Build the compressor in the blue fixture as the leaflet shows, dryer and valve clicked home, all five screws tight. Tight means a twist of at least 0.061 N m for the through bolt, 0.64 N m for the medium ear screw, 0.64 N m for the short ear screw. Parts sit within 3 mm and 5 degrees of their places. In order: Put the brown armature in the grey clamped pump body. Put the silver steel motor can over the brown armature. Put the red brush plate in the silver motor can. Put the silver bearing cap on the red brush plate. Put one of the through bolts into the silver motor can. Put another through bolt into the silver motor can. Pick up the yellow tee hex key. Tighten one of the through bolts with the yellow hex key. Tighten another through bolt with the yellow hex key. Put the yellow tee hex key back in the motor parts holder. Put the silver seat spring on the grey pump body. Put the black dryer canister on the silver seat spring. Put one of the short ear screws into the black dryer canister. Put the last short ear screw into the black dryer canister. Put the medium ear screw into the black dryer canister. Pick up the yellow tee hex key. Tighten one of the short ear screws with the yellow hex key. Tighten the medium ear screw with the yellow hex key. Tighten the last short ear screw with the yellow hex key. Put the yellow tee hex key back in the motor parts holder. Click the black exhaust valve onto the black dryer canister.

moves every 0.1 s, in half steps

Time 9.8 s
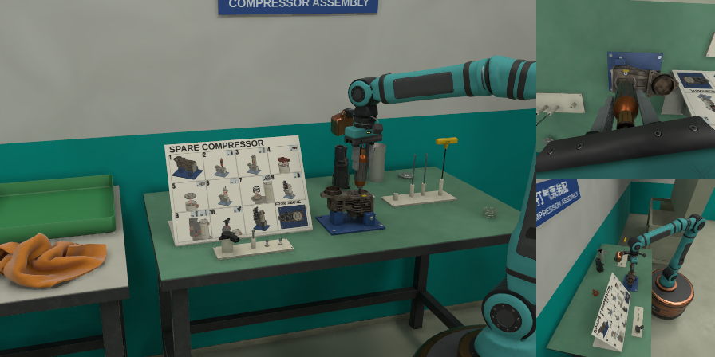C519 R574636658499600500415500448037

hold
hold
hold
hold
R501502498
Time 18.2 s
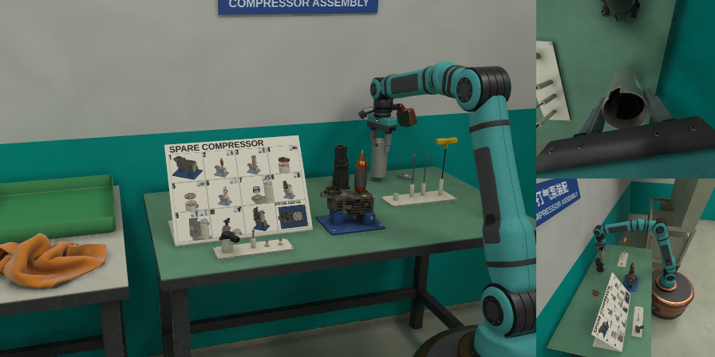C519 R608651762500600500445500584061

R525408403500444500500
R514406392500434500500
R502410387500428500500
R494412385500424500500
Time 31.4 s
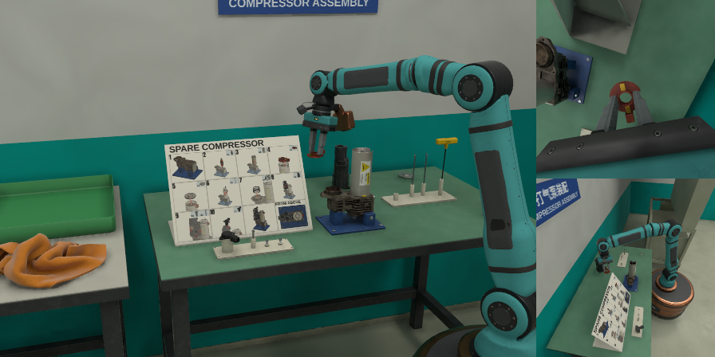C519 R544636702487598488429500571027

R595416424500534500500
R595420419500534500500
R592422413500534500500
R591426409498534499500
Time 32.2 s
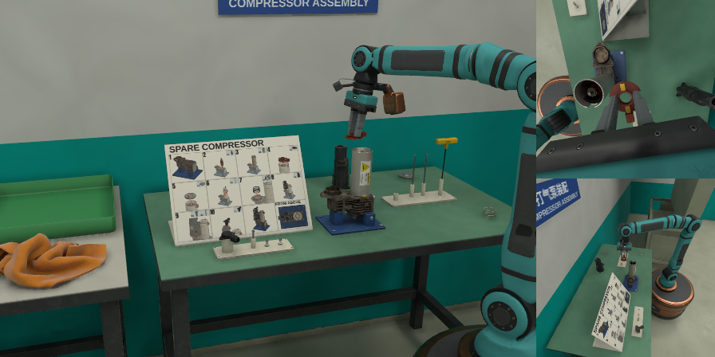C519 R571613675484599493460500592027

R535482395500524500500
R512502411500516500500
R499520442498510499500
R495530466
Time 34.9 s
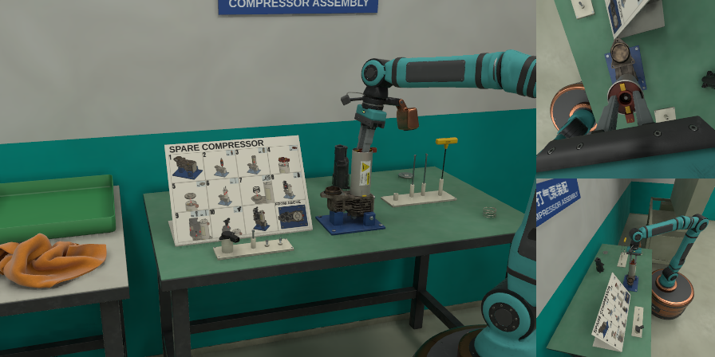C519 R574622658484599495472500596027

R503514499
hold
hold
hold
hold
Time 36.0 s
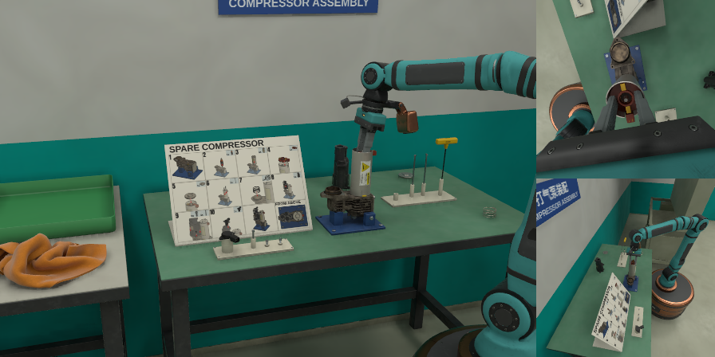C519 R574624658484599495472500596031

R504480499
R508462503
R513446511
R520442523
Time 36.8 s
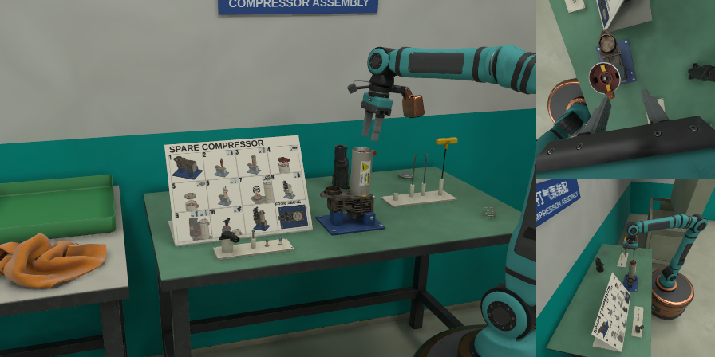C519 R582615671485599495472500596064

R575528628502500494529
R577538629504500495500
R577546629504500493500
R575550628
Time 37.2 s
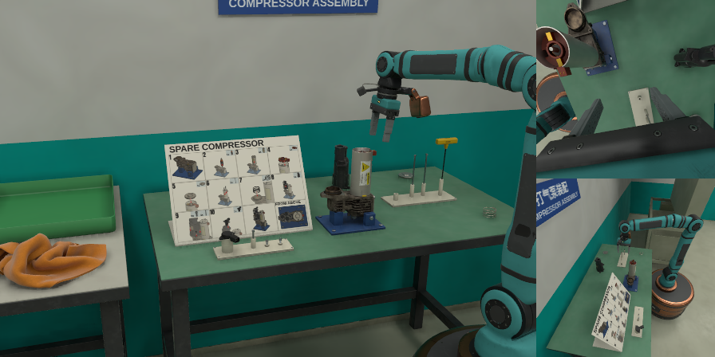C519 R593621691488599496472500596083

R574552628503500492500
R572554627
R573558625502500492500
R573562625
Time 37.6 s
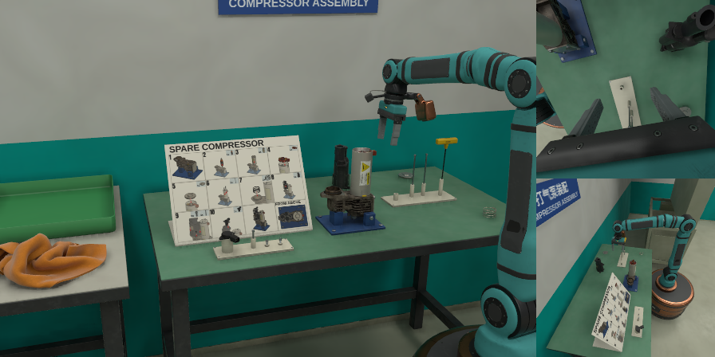C519 R604629711491600497472501596083

R571562624504500493500
R571564624
R570566623504500493500
R570568623
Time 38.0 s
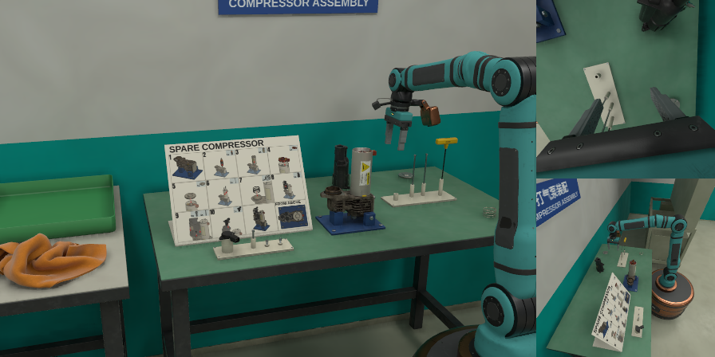C519 R615639730493600498471500596083

R569570621502500492500
R569574620
R568576618502500494500
R566578617504500495500
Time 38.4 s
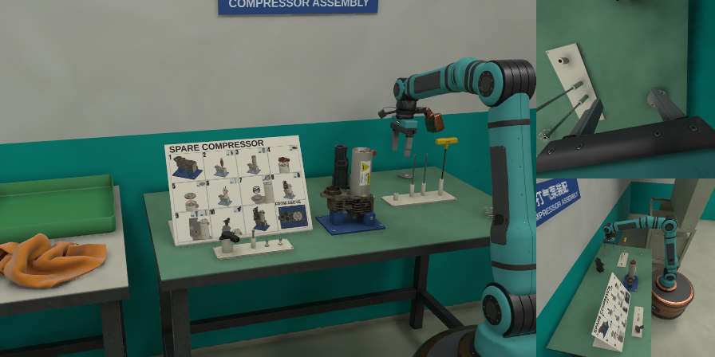C519 R625651748496600498471501596083

R565580614504500493500
R564584612
R557586601504502495500
R548588588
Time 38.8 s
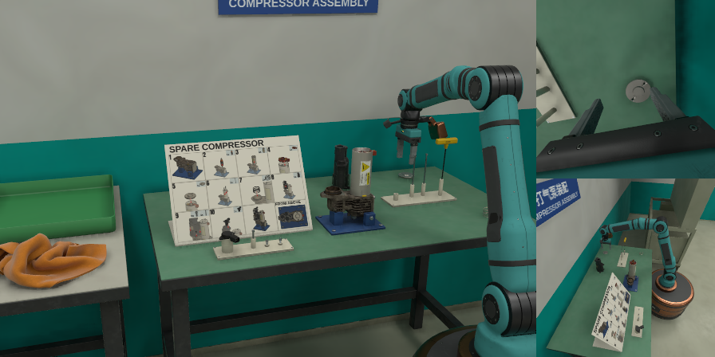C519 R635664766499600499472500596083

R534578560503500497500
R519566533
R509542513
R501522502
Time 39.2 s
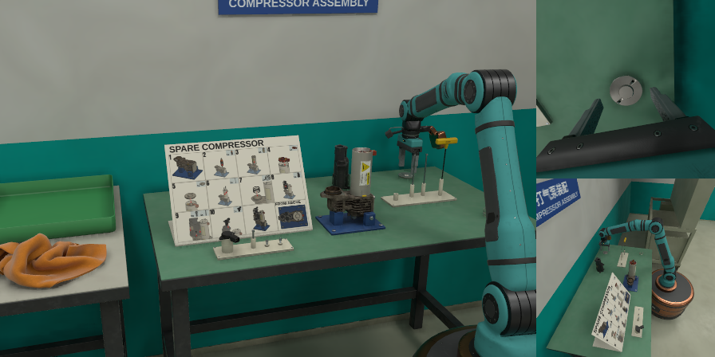C519 R638673772499600500471500596083

hold
hold
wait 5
R497496497
hold
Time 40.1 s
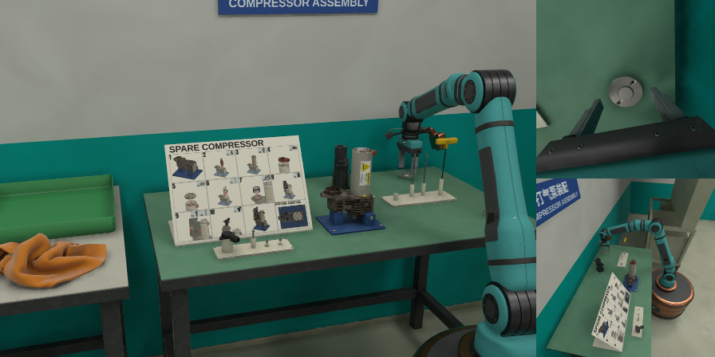C519 R638675772500600500471500596083

hold
hold
hold
R499508498
R499518498
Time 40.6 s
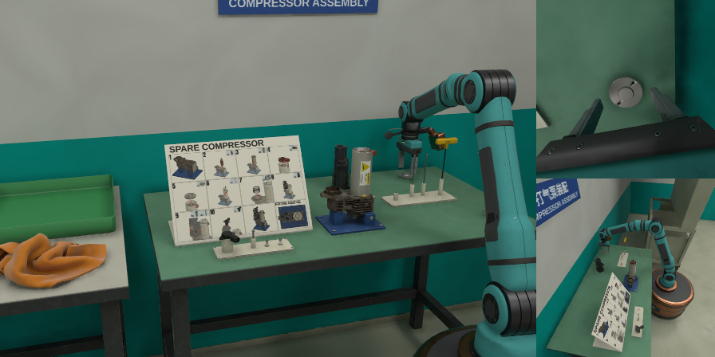C519 R638675772500600500471500596083

R499528498
R498526499
R499518498
hold
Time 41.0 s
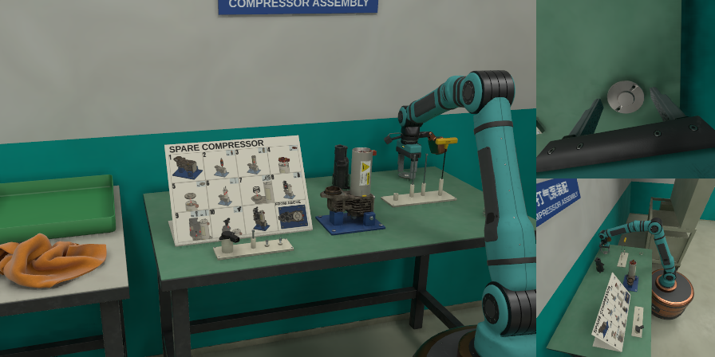C519 R638679772500600500471500596083

hold
hold
hold
R500498500500500500460
R501498498500500500460
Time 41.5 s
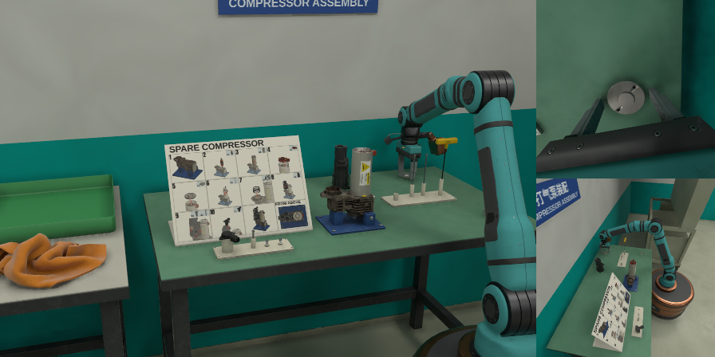C519 R638679772500600500471500596068

R501498498500500500460
R499496498500500500460
R499496498500500500490
R499496498500500500490
R499496498500500500490
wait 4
R501482498
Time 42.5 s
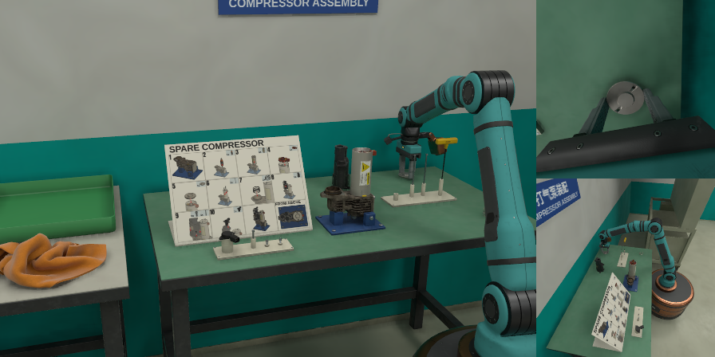C519 R638679771500600500471500596061

R499466498
R492446485501492498500
R481430467501482498500
R466420440500466500500
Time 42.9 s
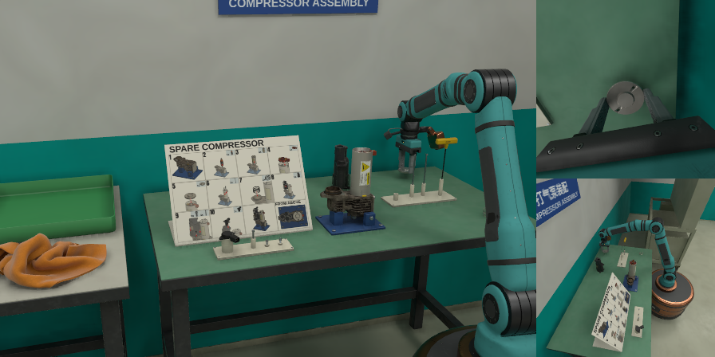C519 R636672769500600500467500594061

R456412418500454500500
R447412403500444500500
R441412394500440500500
R439418391500436500500
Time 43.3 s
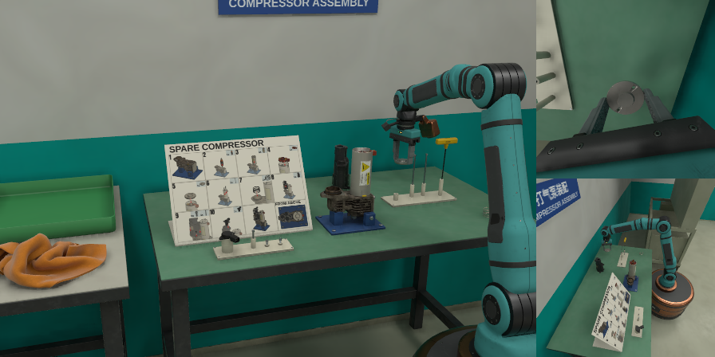C519 R630661757500600500445500583062

R438420387499436502500
R438424388499434502500
R437424386499434501500
R437426387500434500500
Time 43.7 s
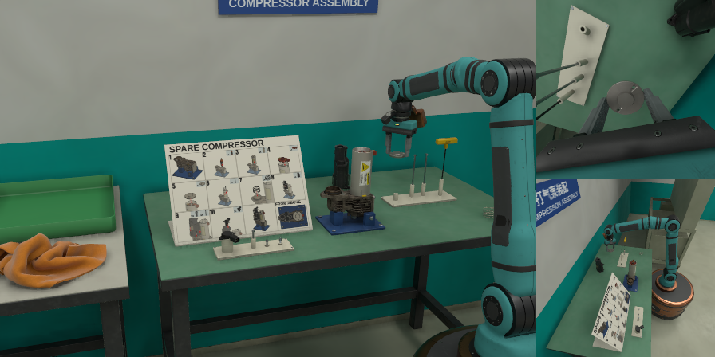C519 R619648738500600500417500556062

R437428385500434500500
R436430384500434500500
R436432384498434501500
R438432385498432501500
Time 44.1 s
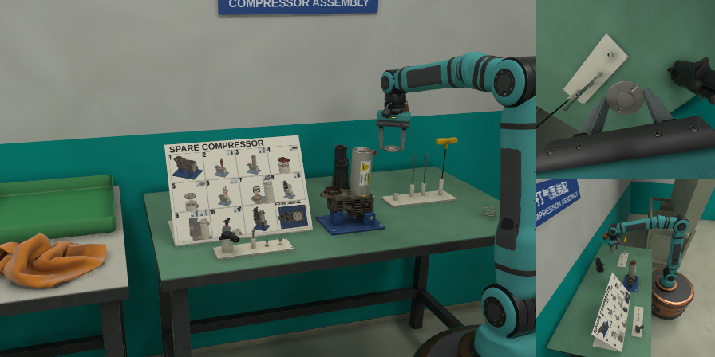C519 R609637721500600500403500523062

R438434385498432501500
R437434384498432500500
R436436384498432502500
R435438382498432502500
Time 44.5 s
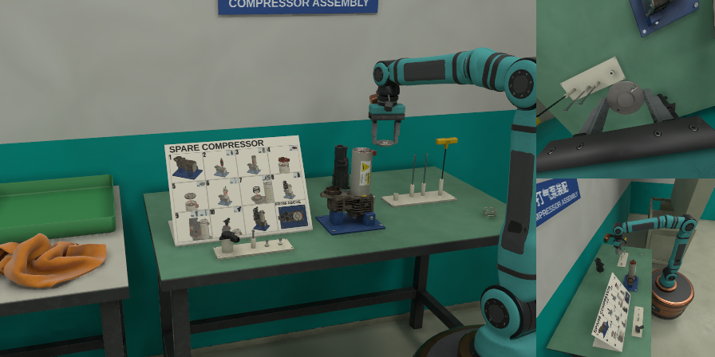C519 R599628703500600500401500487062

R436440382500432502500
R436440381500432502500
R435442382500432500500
R436444382498430499500
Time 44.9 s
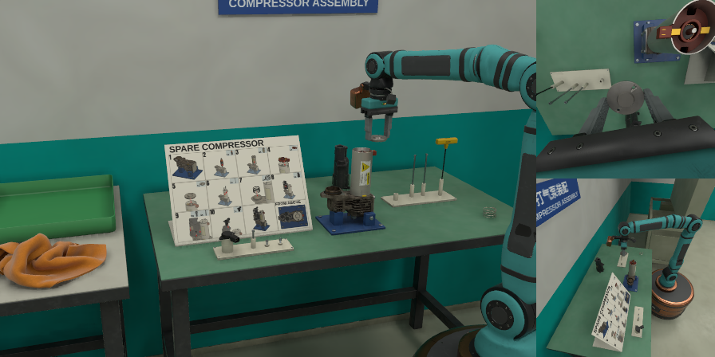C519 R589619685500600501412501452062

R433448381497430501500
R434454381497430501500
R436462382499432502500
R444476395499440501500
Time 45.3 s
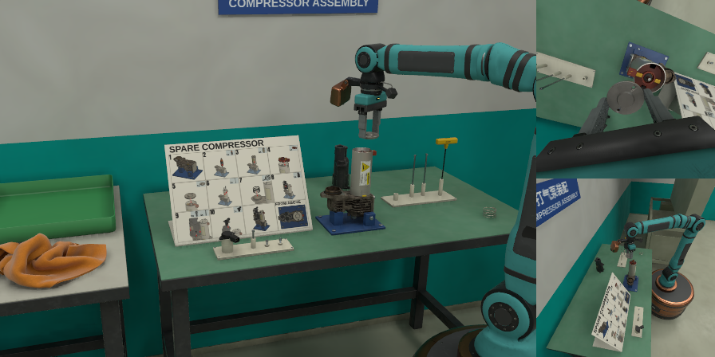C519 R579612668501600500436501423062

R453492413499450501500
R469514443498468501500
R483528468498482501500
R495526487
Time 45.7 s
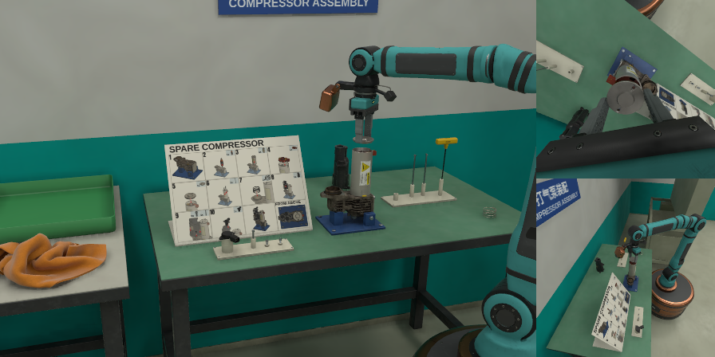C519 R574614659501600500450500413061

R500516496
hold
hold
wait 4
R504498500
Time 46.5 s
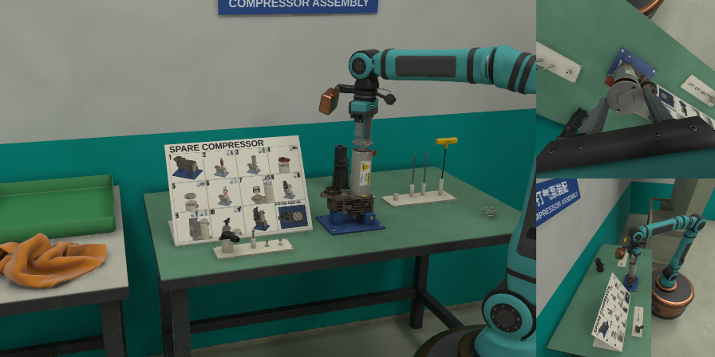C519 R574616658500600500451500413061

hold
hold
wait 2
R502506499
R501512497
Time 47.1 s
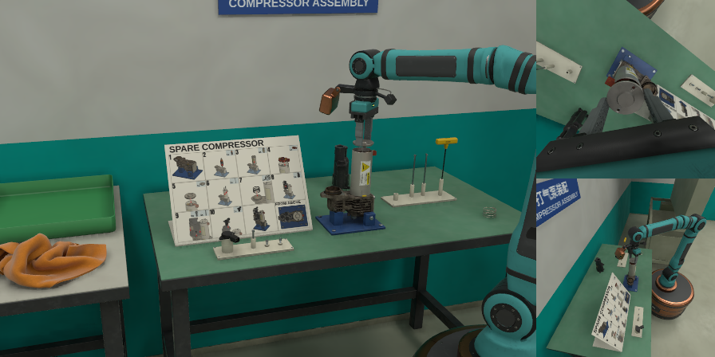C519 R574616659500600500451500413061

R501518497
R501520497
R502520499
R502518499
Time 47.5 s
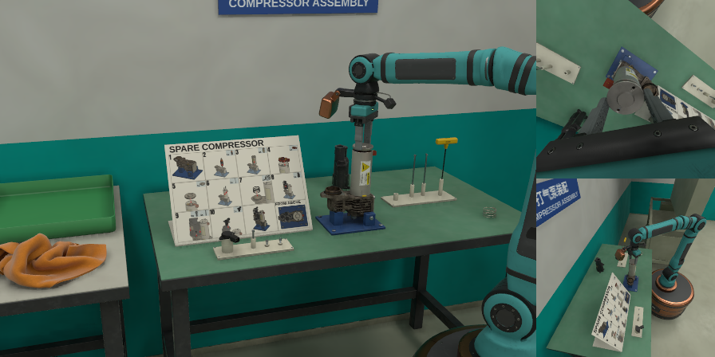C519 R574619658500600500451500413061

R502512499
hold
hold
hold
hold
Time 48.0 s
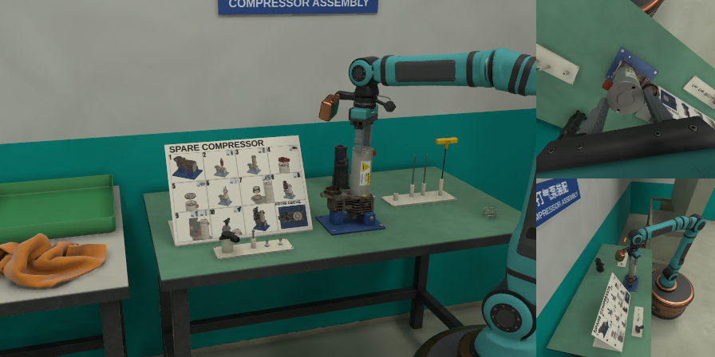C519 R574621658500600500451500413061

R502496499500500500516
hold
hold
hold
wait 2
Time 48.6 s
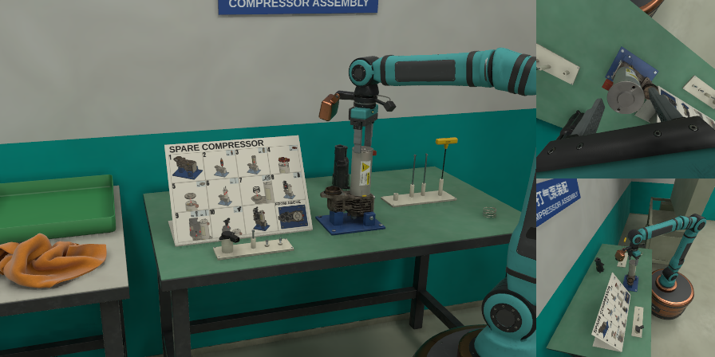C519 R574621658500600499451500413077

R502482499
R504466500
R511450508500504500500
R523446517500508500500
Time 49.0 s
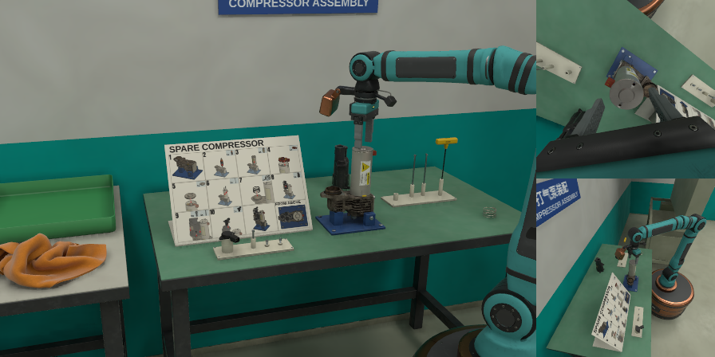C519 R575616659500600499450500413077

R544454542500518500500
R567466563500528500460
R587482583500536500460
R597494592502540499460
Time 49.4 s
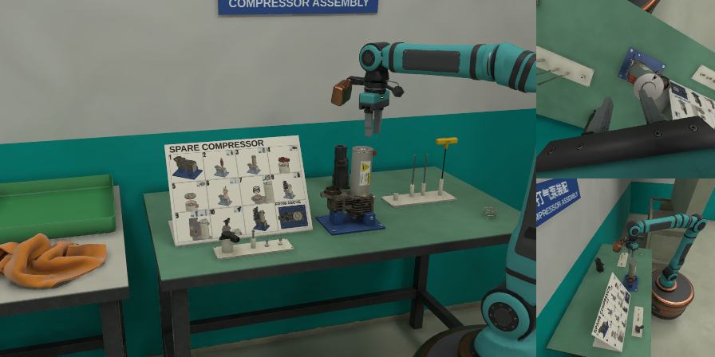C519 R584611668500600499439499421037

R603506596502540499476
R604516598502540499500
R603522598501542499500
R604528597501542499500
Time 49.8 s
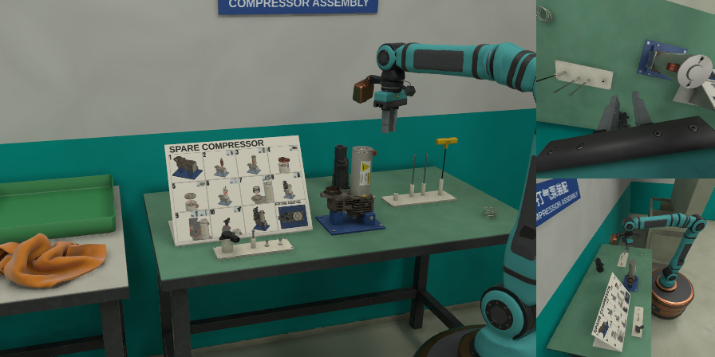C519 R600614683499600499423499436022

R604532597501542499500
R603538596501540498500
R600544594501540498500
R597550593501538498500
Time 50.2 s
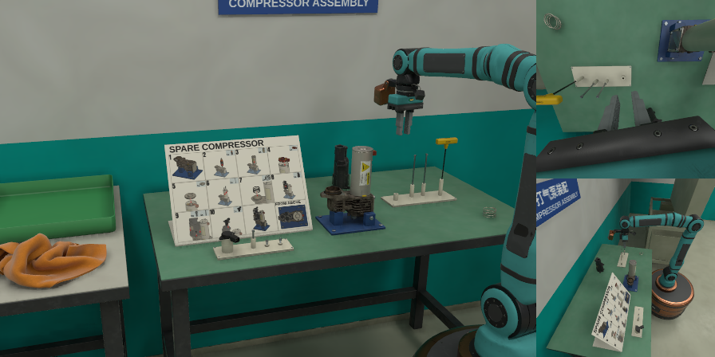C519 R615619698499600499411499454022

R592558590501536498500
R585564581503534499500
R565562561503526499500
R545556540503518499500
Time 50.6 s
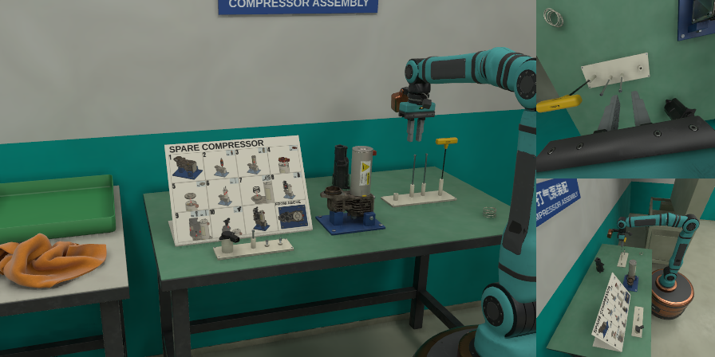C519 R626628709499600499405499469022

R525540521
hold
hold
hold
